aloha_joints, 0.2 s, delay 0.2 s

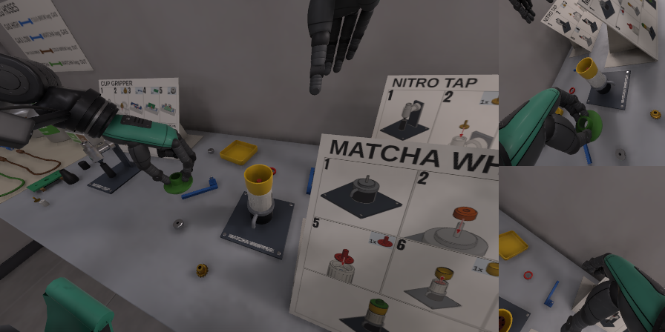R joints 122 11 -64 87 -111 109 -112, 513 45 1131, 0 0 -100, 100 0 0, 96, tips 15 -12 123, 21 106 124, 4 106 125, -13 107 122, -28 104 102. L joints 120 106 -79 136 115 -75 -14, 357 285 983, 0 0 -100, -68 73 0, 18, tips 15 -32 123, 23 -65 125, 6 -64 124, -10 -43 56, -22 -42 51. Torso joints 154. Base. Head 22 27. Camera 192 35 1202, 69 33 -64, 36 -93 -9
[2.086, 1.856, -1.374, 2.376, 2.014, -1.310, -0.246, 0.19, 0.015, -0.032, 0.123, 0.023, -0.065, 0.125, 0.006, -0.064, 0.124, -0.010, -0.043, 0.056, -0.022, -0.042, 0.051, 2.124, 0.191, -1.126, 1.519, -1.944, 1.909, -1.954, 1.00, 0.015, -0.012, 0.123, 0.021, 0.106, 0.124, 0.004, 0.106, 0.125, -0.013, 0.107, 0.122, -0.028, 0.104, 0.102, 0.154, 0.000, 0.000, 0.000, 0.383, 0.470]

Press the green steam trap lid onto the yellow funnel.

[2.072, 1.473, -1.298, 2.286, 1.984, -1.286, -0.044, 0.03, 0.017, -0.049, 0.117, 0.023, -0.055, 0.122, 0.006, -0.058, 0.121, -0.010, -0.043, 0.056, -0.021, -0.041, 0.051, 2.124, 0.192, -1.125, 1.520, -1.943, 1.909, -1.953, 1.00, 0.015, -0.012, 0.123, 0.021, 0.106, 0.124, 0.004, 0.106, 0.125, -0.013, 0.107, 0.122, -0.028, 0.104, 0.102, 0.154, 0.000, 0.000, 0.000, 0.383, 0.470]
